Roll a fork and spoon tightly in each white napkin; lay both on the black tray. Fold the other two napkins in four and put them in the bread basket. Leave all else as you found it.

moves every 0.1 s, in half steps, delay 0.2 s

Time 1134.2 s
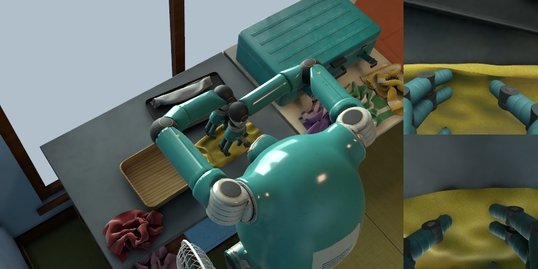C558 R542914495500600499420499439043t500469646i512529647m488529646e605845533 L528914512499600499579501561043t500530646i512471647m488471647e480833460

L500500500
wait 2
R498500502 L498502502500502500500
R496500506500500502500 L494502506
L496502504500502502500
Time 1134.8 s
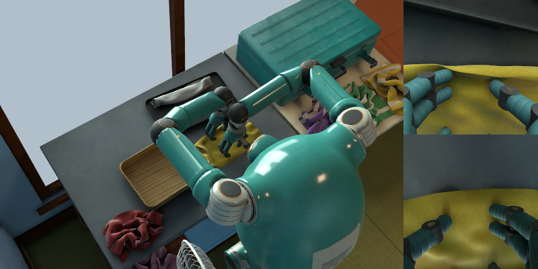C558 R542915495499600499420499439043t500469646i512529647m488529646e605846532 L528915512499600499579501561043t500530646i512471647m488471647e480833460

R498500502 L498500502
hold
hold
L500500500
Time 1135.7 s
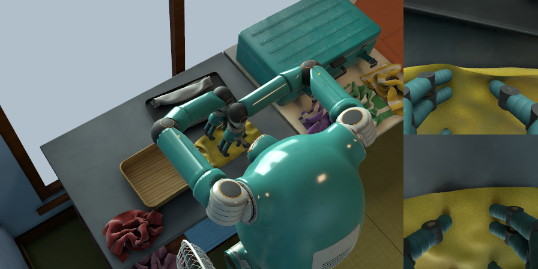C558 R541916496499600499420498439043t500469645i512529647m488529646e606846532 L527916513498600499580502560043t500530646i512471647m488471647e481834460

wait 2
Lt500501500
Rt500505500i500495500m500495500 Lt500495500i500505500m500505500
hold
R500504500i500495500 L500504500
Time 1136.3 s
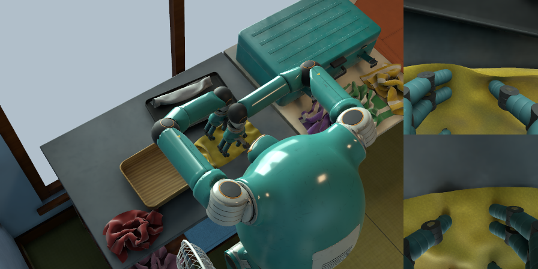C558 R541916496499600499421499439043t500469645i512529647m488529646e605846532 L527916513499600500580501560043t500530645i512470646m488470646e481834460

Rt500504500i500495500m500495500 L498504498t500495500i500505500m500505500
Rt500504500i500495500m500496500 Lt500495500i500505500m500505500
Rt500504500i500495500m500496500 Lt500495500i500505500
Rt500504500i500495500m500496500 Lt500495500i500505500m500504500
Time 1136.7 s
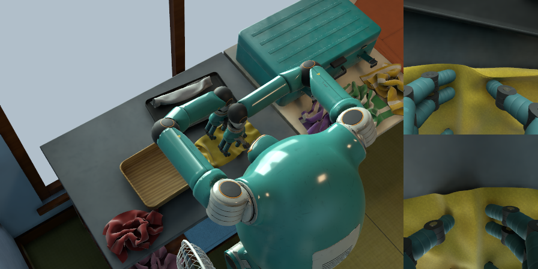C558 R541916496499600499421499439035t500472645i512524647m488524646e605846532 L528916513499600500580501560035t500527646i512475646m488474646e481834460

R500506500t500504500i500495500m500496500 Lt500495500i500505500m500504500
Rt500504500i500495500m500496500 Lt500495500i500505500m500504500
Rt500504500i500495500m500496500 L498506500t500494500i500505500m500504500
Rt500504500i500495500m500496500 Lt500494500i500505500m500504500
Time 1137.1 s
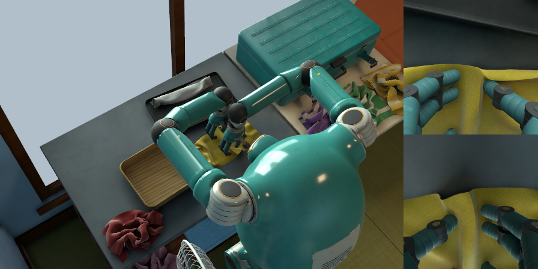C558 R541916496499600499421498439026t500476645i512519647m488520646e605846532 L528916513499600500580501560026t500523646i512481647m488479646e481834460

Ri500495500m500496500 Lt500494500i500505500m500504500
Rt500503501i500495500m500496500 Lt500494499i500505500m500504500
R502508500t500503501i500495500m500496500 Lt500494500i500505500m500504501
Rt500503501i500495500m500495500 Lt500494500i500506500m500504501
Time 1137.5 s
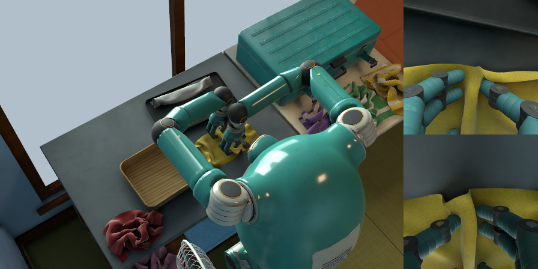C558 R541916496499600499421498439017t500480645i512514647m488515646e605846532 L528916513499600500580501560016t500518646i512485647m488483646e481834460

R502506500t500504500i500495500 Lt500494500i500506500m500505500
Rt500505500i500495500m500495500 L496508498498500500500t500493499i500506499m500506499
Ri500495500m500495500 L496506498t500497499i500507499m500507499
Rt500499500i500494500m500495500 Lt500498499i500505499
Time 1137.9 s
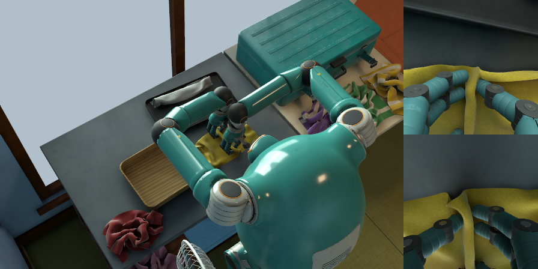C558 R541916496499600499421498439009t500483645i512509647m488511647e605846532 L528916513499600500580501560008t500514646i512490647m488486647e481834460

Rt500499500i500494500m500494500 L498506500i500502499m500506500
Ri500494500m500494500 Lm500506499
Ri500498499m500494499 Li500503499m500502499
Rt500507498i500494497m500495497 Lt500488495i500510496m500509496
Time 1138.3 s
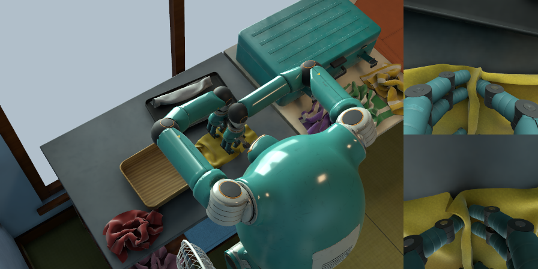C558 R541916496498600499421498439005t500483646i512505647m488507647e605846532 L527916513499600499580501560006t500514646i512491648m488490647e481834460

Rt500517493i500488493m500488493 L498504500t500478489i500517492m500516492
Rt500525488i500481490m500483490 L498504500t500472484i500523488m500522489
Rt500525487i500481489m500481490 Lt500477487
Li500520490
